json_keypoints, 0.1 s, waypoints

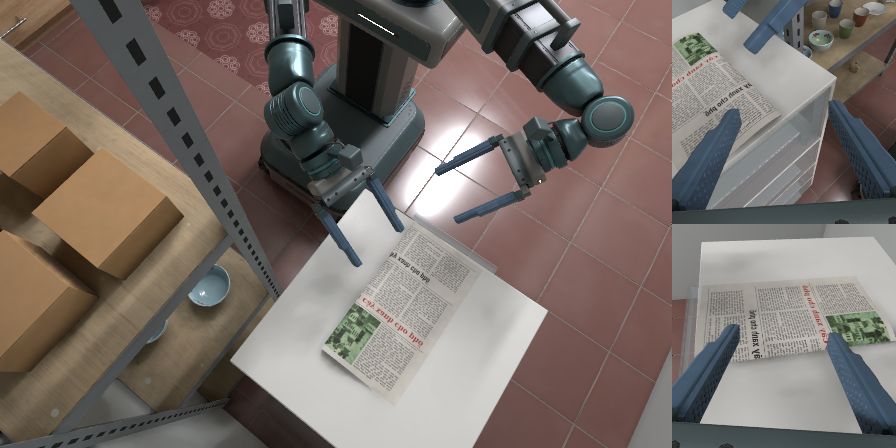R 545 421 401, 20 82 -54, 97 -24 0, 80. L 398 475 401, 67 -51 -54, -61 -79 -1, 80. Camera 756 479 1049, -29 -19 -94, -59 81 2
{"right": {"points": [520.2, 322.7, 466.0, 496.1, 432.8, 401.2, 593.2, 408.8, 401.5]}, "left": {"points": [317.7, 536.4, 465.9, 367.4, 435.3, 400.9, 428.6, 514.4, 401.6]}}

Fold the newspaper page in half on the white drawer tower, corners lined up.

{"done": true}
